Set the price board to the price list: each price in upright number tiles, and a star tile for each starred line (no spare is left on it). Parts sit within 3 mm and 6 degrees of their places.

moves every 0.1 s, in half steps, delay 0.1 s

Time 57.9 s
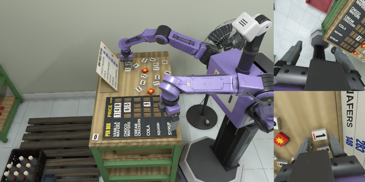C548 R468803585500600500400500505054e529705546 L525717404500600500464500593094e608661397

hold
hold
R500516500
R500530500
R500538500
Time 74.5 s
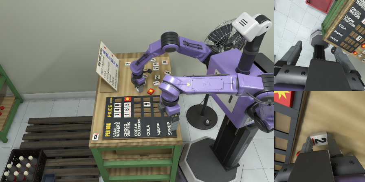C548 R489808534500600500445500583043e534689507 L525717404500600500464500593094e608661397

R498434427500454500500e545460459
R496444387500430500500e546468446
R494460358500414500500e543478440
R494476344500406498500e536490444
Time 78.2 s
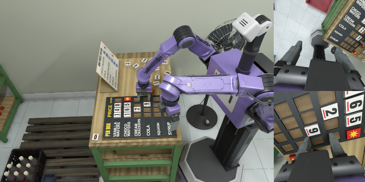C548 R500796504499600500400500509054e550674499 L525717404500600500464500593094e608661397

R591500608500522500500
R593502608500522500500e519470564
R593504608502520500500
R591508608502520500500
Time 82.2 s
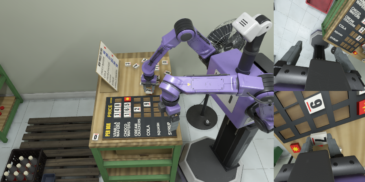C548 R504796516500600501401500513043e550672505 L525717404500600500464500593094e608661397

R406514404498480502500e464554454
R429524428498484502500
R454532452
R475528478
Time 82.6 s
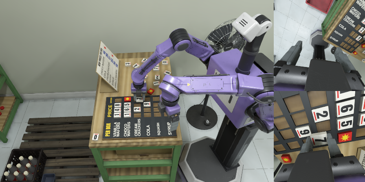C548 R489798500500600500400500501043e545680497 L525717404500600500464500593094e608661397

R488516492
R496506499500498500500
hold
hold
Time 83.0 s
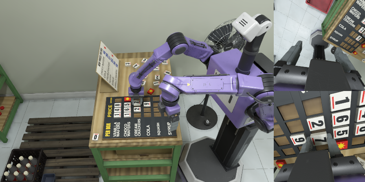C548 R486802497500600500400500499043e542684496 L525717404500600500464500593094e608661397

hold
R500510500
R502520500
R502524500
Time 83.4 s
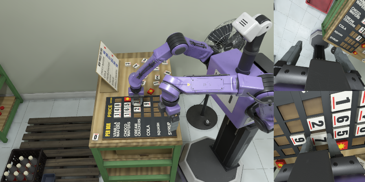C548 R486802497500600500400500499043e542684496 L525717404500600500464500593094e608661397

R500522500
R500516500
R500512500
hold
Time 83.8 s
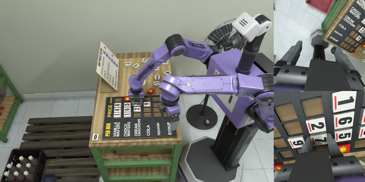C548 R486806497500600500400500499043e540686496 L525717404500600500464500593094e608661397

hold
hold
R500502500500500500511
hold
hold
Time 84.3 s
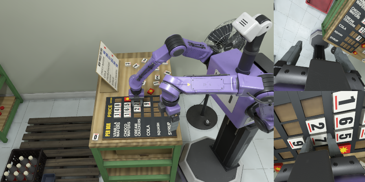C548 R486806497500600500400500499045e540687496 L525717404500600500464500593094e608661397

hold
R500496500
R503476504
R508454511500498500500
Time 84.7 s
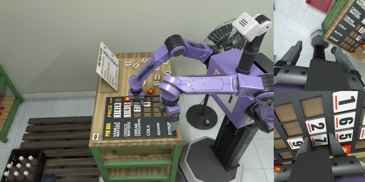C548 R486806497500600500400500499054e540687496 L525717404500600500464500593094e608661397

R528442537500496500500
R548444570500494500500
R568460599500492500500e535438554
R580476615500490500500e531446565
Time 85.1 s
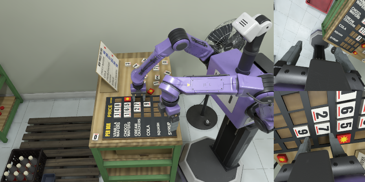C548 R491798504500600500400500496054e544680500 L525717404500600500464500593094e608661397

R585492622500488500500e527454572
R586500624500488500500
R586506624500490498500
R587510621500490498500
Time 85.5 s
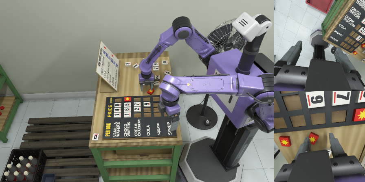C548 R504796524499600500400499490054e549671511 L525717404500600500464500593094e608661397

R584516618502490498500
R578524607502490500500
R559534582502492500500
R539540553
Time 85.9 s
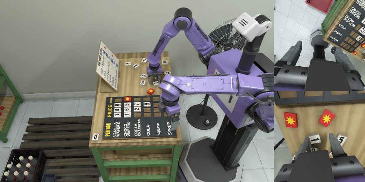C548 R517799542500600499401500485054e551668527 L525717404500600500464500593094e608661397

R518532527
hold
hold
hold
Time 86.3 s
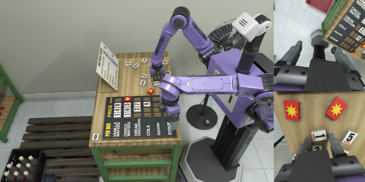C548 R520804547500600500401500483054e549671534 L525717404500600500464500593094e608661397

hold
hold
R502516502
R502530502
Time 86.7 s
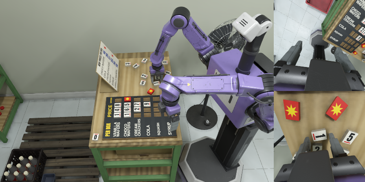C548 R521804547500600500401500483054e549671534 L525717404500600500464500593094e608661397

R502538502
R502534500
R500522500
hold
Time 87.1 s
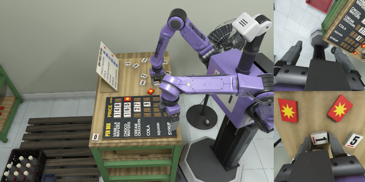C548 R521809547500600500401500483054e546674536 L525717404500600500464500593094e608661397

hold
R502500500500500500460
R502500500500500500460
R500500500500500500460
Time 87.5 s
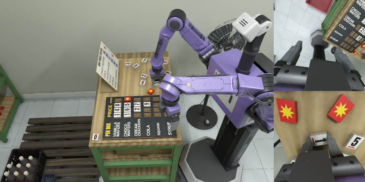C548 R521810547500600500401500483043e545675536 L525717404500600500464500593094e608661397

R500500500500500500490
R500496500500500500490
R500478498500500500490
R496458493e525470473
R483442465500502500500
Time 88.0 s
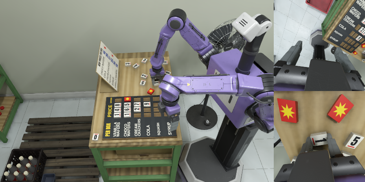C548 R521808547500600500401500483043e545674536 L525717404500600500464500593094e608661397

R468440433500504500500
R454452403500506500500
R445466387500506500500
R441478377500506498500
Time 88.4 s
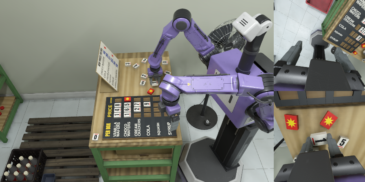C548 R516799537500600500401500485043e550669525 L525717404500600500464500593094e608661397

R438486374498508498500
R438490372498508500500e499520411
R440492371498508500500e499526414
R440494371498508500500e500530416
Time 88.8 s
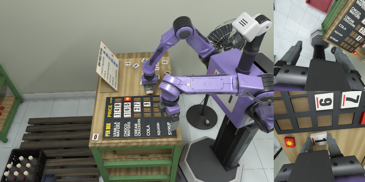C548 R506797517500600501401500490043e550670510 L525717404500600500464500593094e608661397

R440496371498508500500
R438500372498508500500
R438502374498508500500
R441508379e482544453
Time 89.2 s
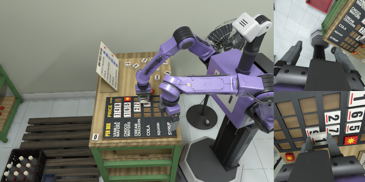C548 R496796496500600500400500494043e550676497 L525717404500600500464500593094e608661397

R447514388500506500500e475544468
R461524416e471540487
R473530448498504502500
R487526476
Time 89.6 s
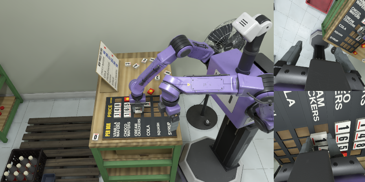C548 R488799479501600501400501497043e546683490 L525717404500600500464500593094e608661397

R494514491498502502500
hold
hold
hold
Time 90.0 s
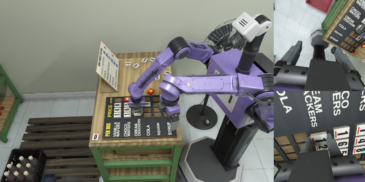C548 R487802477500600500400500498043e544686490 L525717404500600500464500593094e608661397

hold
R498510502
R496520503
R496526503
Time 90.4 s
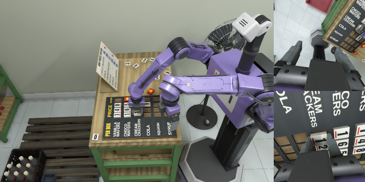C548 R487802477500600500400500498043e544686490 L525717404500600500464500593094e608661397

R498524500
R500518500
R500512500
hold
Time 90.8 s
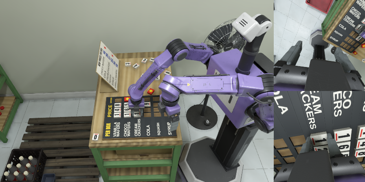C548 R486806477500600500400500498043e542689490 L525717404500600500464500593094e608661397

R500504500
hold
hold
R500502500500500500511
hold
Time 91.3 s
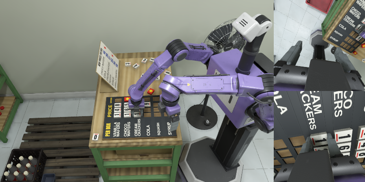C548 R486806477500600500400500498043e542689490 L525717404500600500464500593094e608661397

hold
hold
R500494500
R501478504500502500500
R502458512
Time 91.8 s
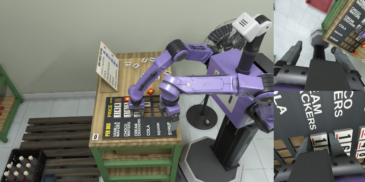C548 R486807477500600500400500498054e542689490 L525717404500600500464500593094e608661397

R507448544500508500500
R513448577500512500500
R517460609500516500500
R519474627500518498500
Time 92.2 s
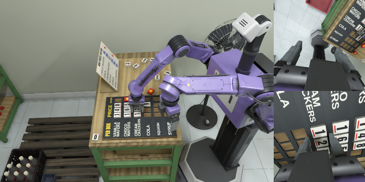C548 R487800483500600500400500502054e544684493 L525717404500600500464500593094e608661397

R519486637500520498500e502468561
R519492639500520498500e498474562
R521496639502520500500e498478564
R521498639502522500500e495482568
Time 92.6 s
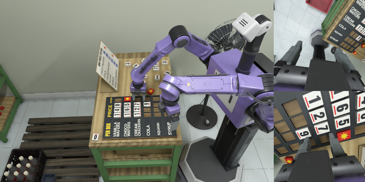C548 R490796504500600499401500512054e545677504 L525717404500600500464500593094e608661397

R524500640502522500500e496488570
R522502640502522500500e494492571
R522504640502522500500e494496573
R521506639502522500500e494502573
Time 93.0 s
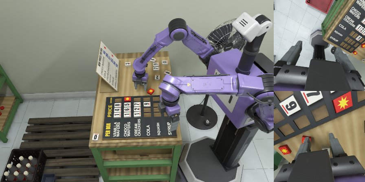C548 R493796526500600500403500524054e544675515 L525717404500600500464500593094e608661397

R521508639500522500500e494506575
R521510637500520500500
R520516633500518500500
R518522621502516500500
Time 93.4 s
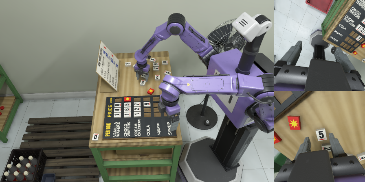C548 R496797549500600499407500536054e543675528 L525717404500600500464500593094e608661397

R514530591502514500500
R510534559
R506528529
R502516512
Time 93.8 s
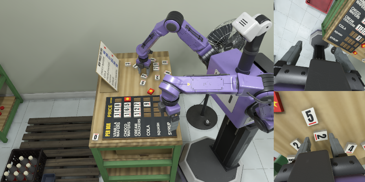C548 R499801565500600500410500543054e541679538 L525717404500600500464500593094e608661397

hold
hold
hold
R500516500500502500500
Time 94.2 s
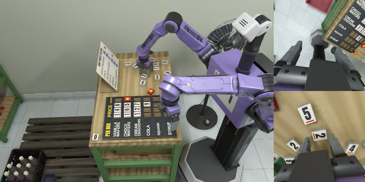C548 R499803567500600500410500544054e540681539 L525717404500600500464500593094e608661397

R500532498
R500538498
R500534498
R500522500500500502500
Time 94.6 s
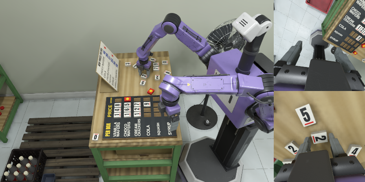C548 R499808567501600500410500544054e539683540 L525717404500600500464500593094e608661397

hold
hold
R500500500500500500460
R500498500500500500460
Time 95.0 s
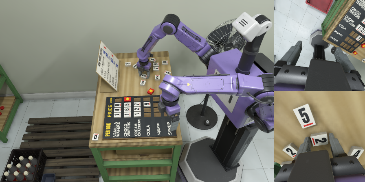C548 R499810567500600500410500544049e538685541 L525717404500600500464500593094e608661397

R500500500500500500490
R500500500500500500490
R500496500500500500490
R502478498
R500456490500498500500
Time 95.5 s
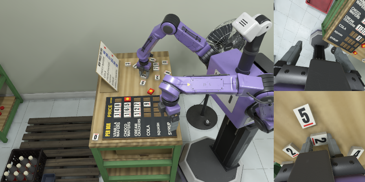C548 R499810567500600500410500544043e538685541 L525717404500600500464500593094e608661397

R502444461500494500500
R504442426500490500500e525454440
R503452391500484500500
R503466373500482500500
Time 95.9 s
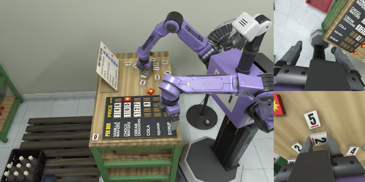C548 R499801560499600500409499541043e541679537 L525717404500600500464500593094e608661397

R505478362500480498500
R505486362500480498500
R505490360500478500500
R507492360498478500500e519490423
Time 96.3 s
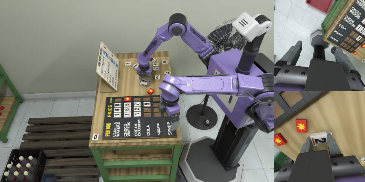C548 R500797538500600501405500531043e544674523 L525717404500600500464500593094e608661397

R507494358498478500500
R507496358498478498500
R507498358500478498500
R505498360500478500500
